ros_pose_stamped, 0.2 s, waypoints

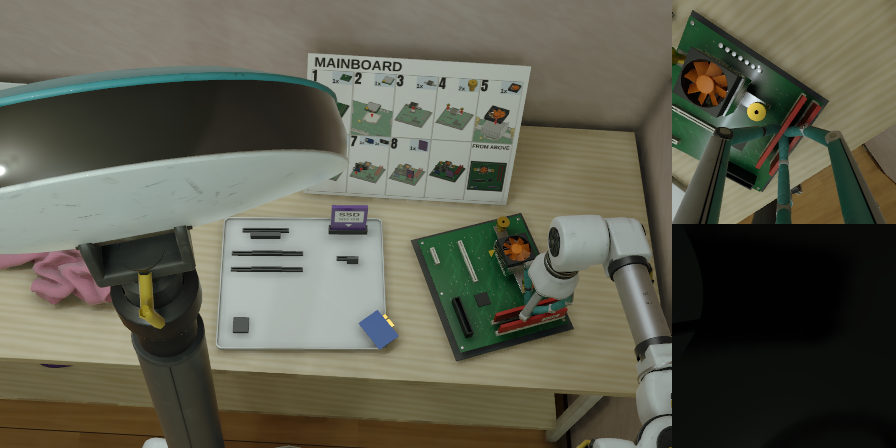R 522 -451 52, 3 0 -100, -88 -47 -2, 1, tips 0 -12 199, 3 3 198, -5 2 198. Base. Camera -144 -150 1472, 48 6 -88, 17 -99 3
pose: {position: {x: 0.5221, y: -0.4511, z: 0.0524}, orientation: {x: -0.858, y: 0.513, z: -0.010, w: 0.009}}
gripper: {position: 0.0013}
thumb: {thumb_x: 0.0000, thumb_y: -0.0118, thumb_z: 0.1987}
index: {index_x: 0.0027, index_y: 0.0028, index_z: 0.1984}
middle: {middle_x: -0.0048, middle_y: 0.0024, middle_z: 0.1981}
base: {forward: 0.0000, left: 0.0000, turn_left: 0.000}

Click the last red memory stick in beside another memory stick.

pose: {position: {x: 0.5218, y: -0.4516, z: 0.0484}, orientation: {x: -0.858, y: 0.513, z: -0.011, w: 0.010}}
gripper: {position: 0.0249}
thumb: {thumb_x: 0.0000, thumb_y: 0.0087, thumb_z: 0.1908}
index: {index_x: -0.0213, index_y: -0.0124, index_z: 0.1847}
middle: {middle_x: 0.0190, middle_y: -0.0112, middle_z: 0.1860}
base: {forward: 0.0000, left: -0.0001, turn_left: 0.000}
